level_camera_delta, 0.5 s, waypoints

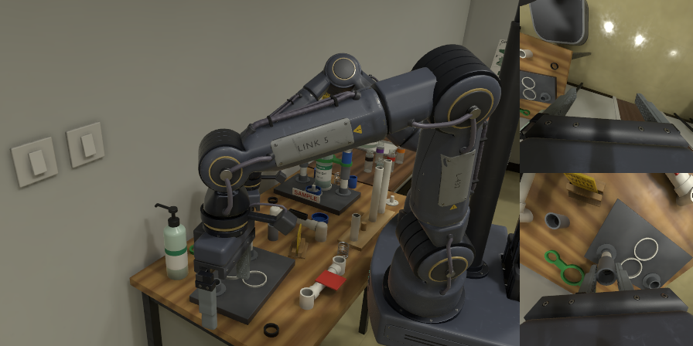R -23 669 1084, 0 100 0, 16 0 -99, 32. L -43 467 558, 0 100 0, -36 0 -93, 110. Base. Camera 791, 1 43 90, 100 -1 0

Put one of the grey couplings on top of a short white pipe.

R500509500500500500515 B500500500
